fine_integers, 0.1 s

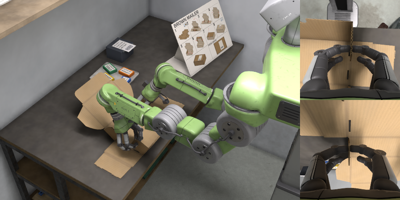R 612 -118 57, 48 0 -88, 1 100 0, 0, tips 18 -9 130, 18 5 130, -18 26 141, -18 -27 140. L 508 107 44, -48 0 -88, 1 100 -1, 0, tips 18 9 129, 18 -5 130, -18 -26 140, -18 27 140. Base. Camera -61 969 1202, 38 -65 -66, -86 -50 0
61190,-11839,5740,143,26435,-23,0,1848,-902,13027,1842,536,13018,-1842,2603,14057,-1842,-2699,14033,50782,10725,4423,-175,-26404,40,0,1845,938,12949,1842,-504,12998,-1842,-2636,14001,-1842,2704,13994,0,0,0

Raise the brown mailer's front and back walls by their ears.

60478,-11795,4764,4,26906,-90,0,1844,412,12110,1842,-1471,11614,-1842,2636,14066,-1842,-2688,14040,51593,10724,3797,-33,-27761,-62,0,1842,-401,12173,1842,1486,11531,-1842,-2668,14010,-1842,2674,13942,-12,-9,0
